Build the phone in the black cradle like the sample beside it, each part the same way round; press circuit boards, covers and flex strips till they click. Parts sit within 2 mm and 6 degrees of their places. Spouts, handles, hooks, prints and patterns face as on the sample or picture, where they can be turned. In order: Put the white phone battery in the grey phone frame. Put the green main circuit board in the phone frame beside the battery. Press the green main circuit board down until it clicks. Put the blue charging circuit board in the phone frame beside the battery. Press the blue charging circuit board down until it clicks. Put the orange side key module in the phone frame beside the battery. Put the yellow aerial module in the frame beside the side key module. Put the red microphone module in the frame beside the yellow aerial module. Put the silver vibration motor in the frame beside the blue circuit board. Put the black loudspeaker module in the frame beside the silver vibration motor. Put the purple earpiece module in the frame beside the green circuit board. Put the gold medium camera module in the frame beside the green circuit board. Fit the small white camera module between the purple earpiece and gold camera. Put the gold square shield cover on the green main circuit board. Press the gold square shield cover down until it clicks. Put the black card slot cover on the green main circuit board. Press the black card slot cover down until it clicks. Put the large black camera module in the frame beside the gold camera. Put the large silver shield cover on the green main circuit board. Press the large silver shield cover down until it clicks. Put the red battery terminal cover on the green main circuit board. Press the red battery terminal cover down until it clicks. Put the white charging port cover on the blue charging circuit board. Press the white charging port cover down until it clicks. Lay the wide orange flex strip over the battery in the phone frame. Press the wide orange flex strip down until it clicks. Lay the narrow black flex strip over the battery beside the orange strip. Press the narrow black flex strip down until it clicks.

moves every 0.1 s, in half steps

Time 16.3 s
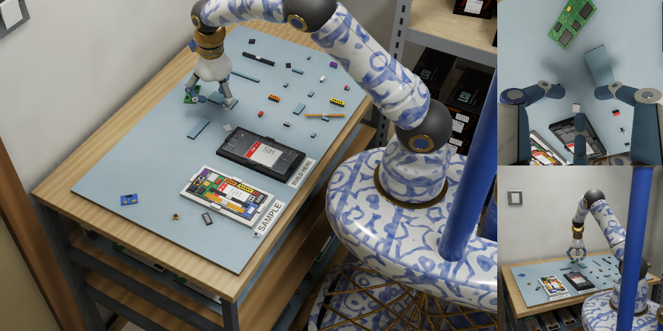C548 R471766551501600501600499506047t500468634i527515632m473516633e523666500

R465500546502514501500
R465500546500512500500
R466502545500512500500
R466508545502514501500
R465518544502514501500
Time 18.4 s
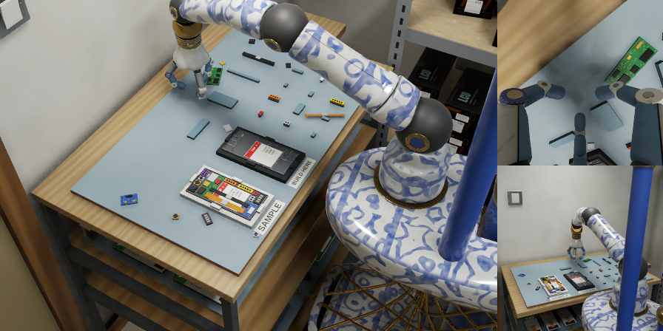C548 R457773570500600501599500488050t500467634i529517634m471516635e513687514

R505484504500500497500t500489512m490506512
R513484513t500492508
R535490533499502492500
R555494552497502487500
R567500567497502485500
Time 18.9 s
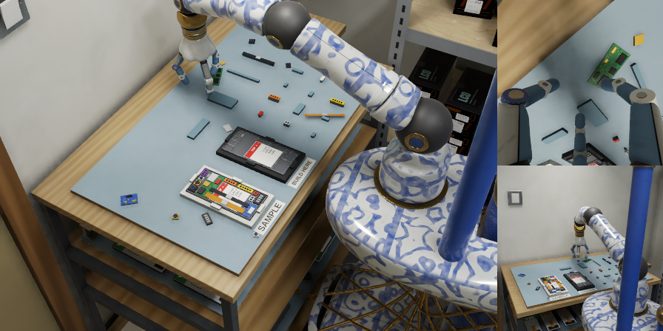C548 R464770576505600500599495487072t500456647i538522646m461522646e514688517

R567500567498500483500
R549502547499500489500
R528502525499500494500
R512500510500500497500
R503500503
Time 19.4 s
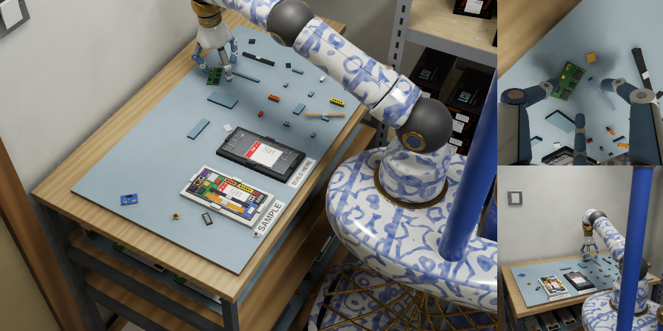C548 R475770587514599499598486487072t500456646i538522646m461522646e516693525

hold
hold
R500500500
R500504500
R500508500501500498500
R500508500
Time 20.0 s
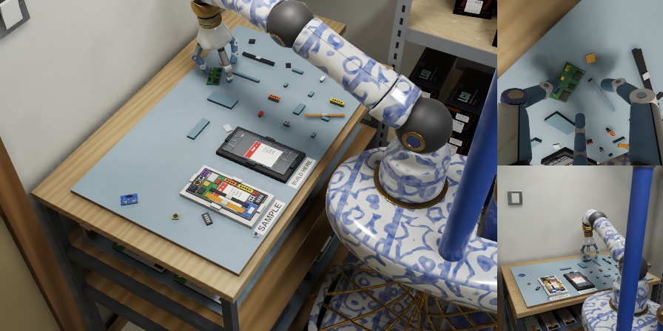C548 R475771587514599499598486487072t500456646i538522646m461522646e516693525

R500506500
R501506498
R504504498
R507500498
R508500499
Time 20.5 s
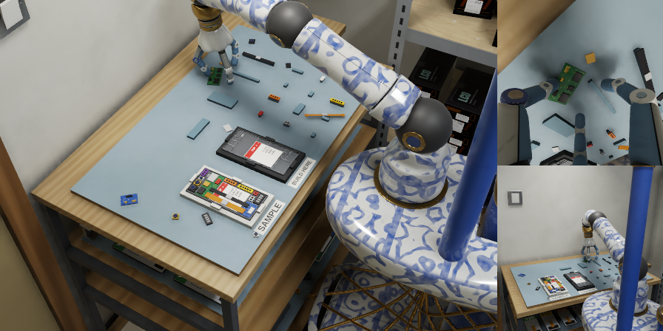C548 R476772586515599499598485487072t500456646i538522646m461522646e516693524

R508498499
R504496498
R500492500
R497490500
R496490502
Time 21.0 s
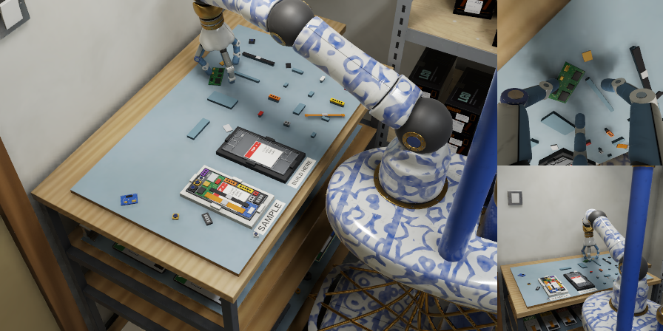C548 R477771586515599499598485487072t500456646i538522646m461522646e516691524

R489490501501500508500
R480492502502500517500
R476494504502500520500
R477498502502500517500
R486500501502500510500
